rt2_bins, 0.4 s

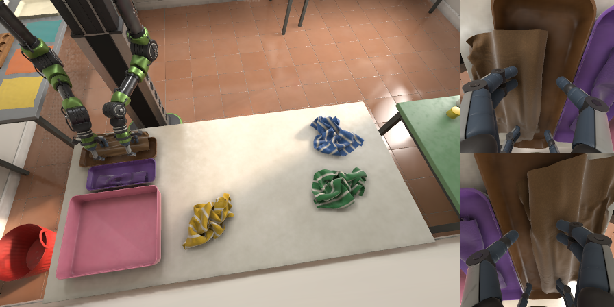R 436 -70 49, 0 0 -100, -100 0 0, 61, tips 0 -40 145, 12 38 146, -12 39 146. L 433 90 49, 0 0 -100, 100 1 0, 62, tips 0 40 146, 12 -39 146, -12 -39 147. Base. Camera 1034 533 1057, -44 5 -90, 14 99 -1

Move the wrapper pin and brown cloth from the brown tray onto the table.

0 124 128 122 128 128 128 130 128 128 128 128 128 128 128 128 128 124 128 121 128 128 128 132 128 127 128 128 129 128 128 128 128 128 128 128
